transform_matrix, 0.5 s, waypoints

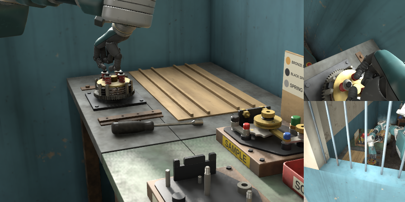R 307 -110 89, 1 0 -100, -25 97 0, 6, tips 17 32 106, 18 62 108, 7 43 74, -10 40 65, -22 39 60. Base. Camera -208 -1208 411, 49 81 -33, 85 -52 -3
matrix: -0.969 -0.247 0.008 0.307 -0.247 0.969 0.004 -0.110 -0.009 0.002 -1.000 0.089; gripper: 0.006; thumb: 0.017 0.032 0.106; index: 0.018 0.062 0.108; middle: 0.007 0.043 0.074; ring: -0.010 0.040 0.065; little: -0.022 0.039 0.060
base: 0.000 0.000 0.000

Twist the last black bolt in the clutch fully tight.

matrix: -0.655 -0.755 -0.020 0.332 -0.756 0.655 0.015 -0.092 0.002 0.025 -1.000 0.090; gripper: 0.007; thumb: 0.017 0.031 0.106; middle: 0.007 0.044 0.073; little: -0.021 0.039 0.060
